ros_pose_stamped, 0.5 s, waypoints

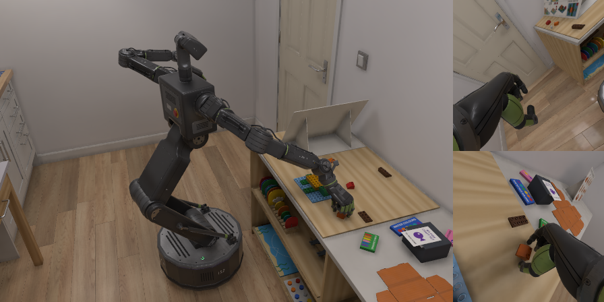R 332 -754 32, 0 -1 -100, 32 -95 1, 28, tips 15 16 124, 15 76 126, 6 43 74, -10 40 66, -21 39 60. L 278 422 232, 1 1 -100, -92 39 -1, 18, tips 17 -24 106, 17 -70 108, 7 -44 74, -10 -40 66, -21 -39 59. Base. Camera -685 -1583 1118, 42 74 -52, 85 -52 -5
right_pose: {position: {x: 0.3317, y: -0.7536, z: 0.0323}, orientation: {x: 0.986, y: 0.164, z: -0.003, w: 0.005}}
right_gripper: {position: 0.0284}
right_thumb: {thumb_x: 0.0149, thumb_y: 0.0163, thumb_z: 0.1240}
right_index: {index_x: 0.0153, index_y: 0.0762, index_z: 0.1255}
right_middle: {middle_x: 0.0064, middle_y: 0.0432, middle_z: 0.0744}
right_ring: {ring_x: -0.0098, ring_y: 0.0401, ring_z: 0.0663}
right_little: {little_x: -0.0208, little_y: 0.0392, little_z: 0.0597}
left_pose: {position: {x: 0.2784, y: 0.4222, z: 0.2318}, orientation: {x: -0.550, y: 0.835, z: 0.000, w: 0.006}}
left_gripper: {position: 0.0177}
left_thumb: {thumb_x: 0.0173, thumb_y: -0.0240, thumb_z: 0.1064}
left_index: {index_x: 0.0169, index_y: -0.0696, index_z: 0.1080}
left_middle: {middle_x: 0.0066, middle_y: -0.0438, middle_z: 0.0740}
left_ring: {ring_x: -0.0097, ring_y: -0.0402, ring_z: 0.0657}
left_little: {little_x: -0.0211, little_y: -0.0391, little_z: 0.0594}
base: {forward: 0.0000, left: 0.0000, turn_left: 0.000}

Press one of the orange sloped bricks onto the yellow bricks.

right_pose: {position: {x: 0.3318, y: -0.7537, z: 0.0324}, orientation: {x: 0.986, y: 0.164, z: -0.003, w: 0.005}}
right_gripper: {position: 0.0172}
right_thumb: {thumb_x: 0.0150, thumb_y: 0.0227, thumb_z: 0.1241}
right_index: {index_x: 0.0154, index_y: 0.0672, index_z: 0.1256}
right_middle: {middle_x: 0.0064, middle_y: 0.0431, middle_z: 0.0744}
right_ring: {ring_x: -0.0099, ring_y: 0.0394, ring_z: 0.0660}
right_little: {little_x: -0.0211, little_y: 0.0384, little_z: 0.0595}
left_pose: {position: {x: 0.2783, y: 0.4221, z: 0.2318}, orientation: {x: -0.550, y: 0.835, z: -0.001, w: 0.005}}
left_gripper: {position: 0.0179}
left_thumb: {thumb_x: 0.0176, thumb_y: -0.0243, thumb_z: 0.1070}
left_index: {index_x: 0.0169, index_y: -0.0698, index_z: 0.1081}
left_middle: {middle_x: 0.0066, middle_y: -0.0440, middle_z: 0.0737}
left_ring: {ring_x: -0.0097, ring_y: -0.0402, ring_z: 0.0658}
left_little: {little_x: -0.0208, little_y: -0.0392, little_z: 0.0595}
base: {forward: 0.0001, left: 0.0000, turn_left: 0.000}
